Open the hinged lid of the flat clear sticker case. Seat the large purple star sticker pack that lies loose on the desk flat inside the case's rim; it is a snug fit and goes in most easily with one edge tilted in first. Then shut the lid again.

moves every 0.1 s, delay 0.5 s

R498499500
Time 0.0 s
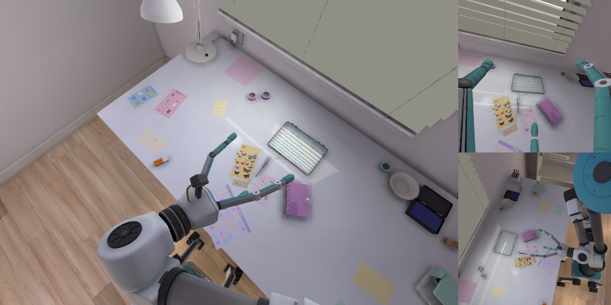C569 R516610283571543556551523417175t500404700i583548700m417548700e547565207 E537569

hold
R498500501501500501500
R498502503501499504500
R497504507502498507500
R496506510503497510500
R494508514505496513500e519512501
R493509517506495517500e523515500
R491510519508495520500e526517499
R490510521508494524500e531522499
R488510524509494527500e533525499
R488508525510494530500e536529498
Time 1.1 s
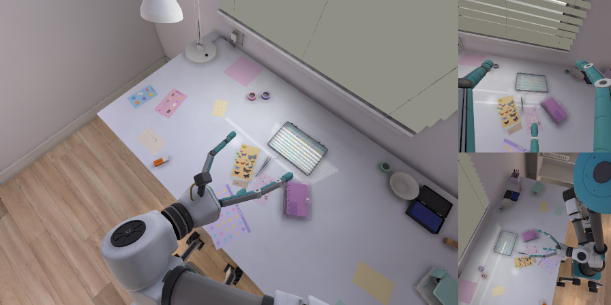C569 R515612285566547558551529419175t500404700i583548700m417548700e551568207 E537569

R487505526511494532500e539533497
R486502527512493535500e540537495
R486498527513493537500e543542493
R488493526513493539500e543545490
R491488524514493541500e544549486
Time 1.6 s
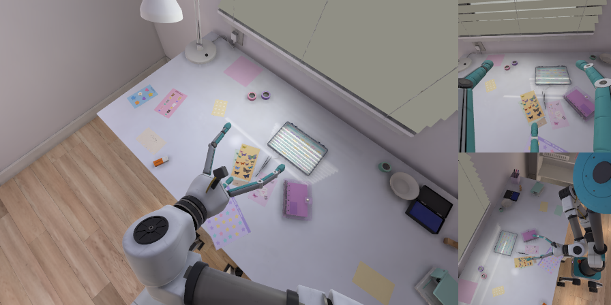C569 R510617294546557568544552427175t500404700i583548700m417548700e561575207 E537569

R494483521514493543500e543553484
R499479518514493544500e543558480
R505475514514493544500e541560476
R512472509514492544500e537561472
R518470503514492544500e535562466
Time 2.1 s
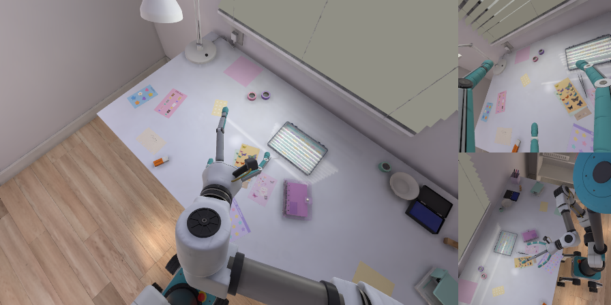C569 R503618305513559579519577439175t500404700i583548700m417548700e573587205 E537569

R524470496514491543500e532563461
R530471488513490541500e528563456
R536472480514489539500e523562452
R540474470514488537500e519561446
R544475460515487534500e514559441
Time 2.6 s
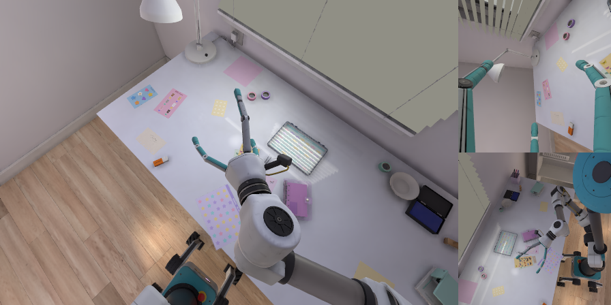C569 R501607313471536589469584456175t500404700i583548700m417548700e592612194 E537569

R547476450516487528500e509555438
R547476442516488522500
R545478436516490514500e499542436
R541480434515493507500e495535438
R536484434514496500500e491528442
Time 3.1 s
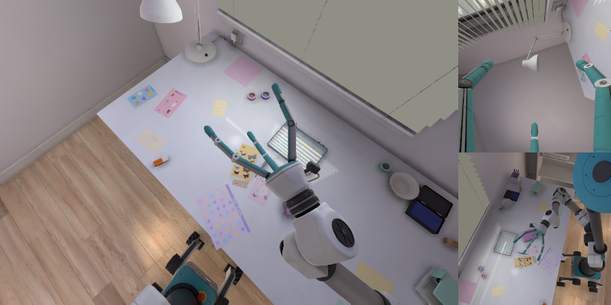C569 R513593306450496586431563463175t500404700i583548700m417548700e601635176 E537569

R530490438511499493500e490522444
R524498443508502488500e488516446
R518509450503504484500e486509448
R512519458498504481500e486503451
R509529466493505479500e485497454
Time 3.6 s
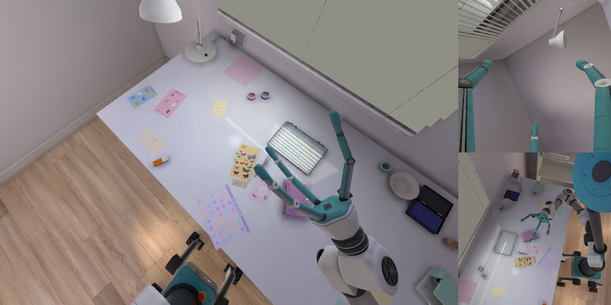C569 R532582282444465575422552465175t500404700i583548700m417548700e600651150 E537569

R510539474489506477500e485491458
R512546480484508477500e485486460
R515551485481509477500e486482465
R520555488478510477500e487479469
R525556490476511478500e489476476
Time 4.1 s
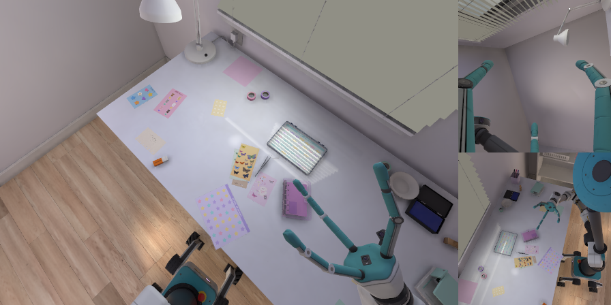C568 R541585261440471575432567471175t500404700i583548700m417548700e595653129 E537569

R530555490474513479500e490474479
R535553489473515480500e491471482
R540550488474516481500
R542545487475517482500
R544539486476517483500e495470494
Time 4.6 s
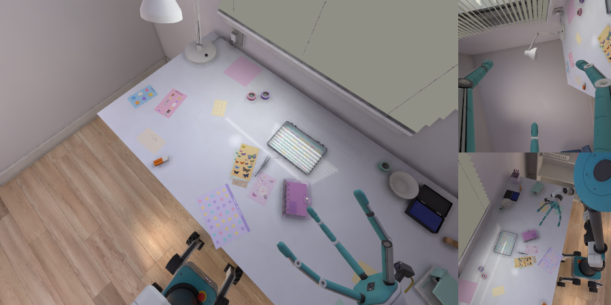C568 R548608254446508584451578461175t500404700i583548700m417548700e589646115 E537569

R545532485477518483500e495467496
R545526485479518484500e497470501
R545521485481518485500e498474502
R543515486484518486500e498475504
R540510486486517487500e499478506
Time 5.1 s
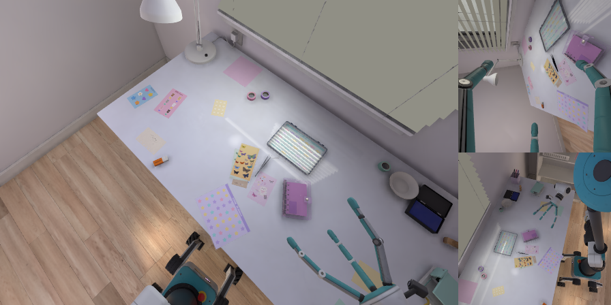C568 R564631249471549582460572443175t500404700i583548700m417548700e586634109 E537569

R537505488488516488500e500480507
R533501489489515489500e502484508
R529499490491513490500
R525497492493512491500
R522496493494510492500e501490506
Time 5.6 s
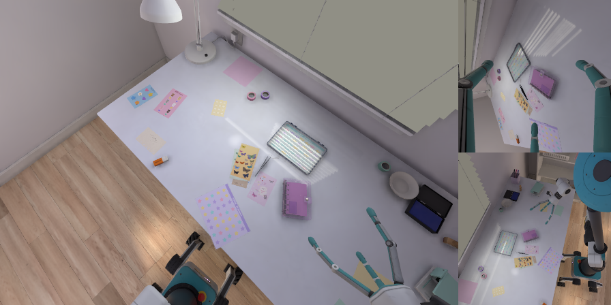C568 R585643242503572569459564435175t500404700i583548700m417548700e585623110 E537569

R518496494496509493500e501493505
R514496496496507494500e502495505
R509496497498505496500e501497503
R505496498498504497500e502499503
Re502501502
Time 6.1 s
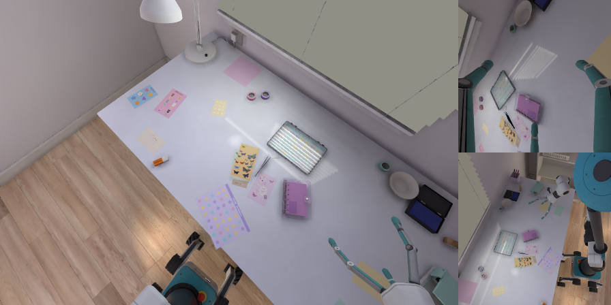C568 R600645237526579556455561435175t500404700i583548700m417548700e585616113 E537569

hold
hold
hold
hold
hold
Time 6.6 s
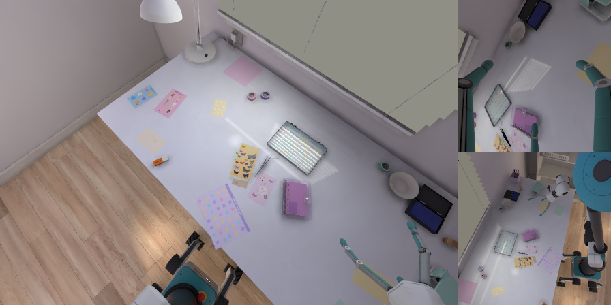C568 R606644235535579550454561436175t500404700i583548700m417548700e585614115 E537569

hold
R497497500
hold
hold
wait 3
B501505499
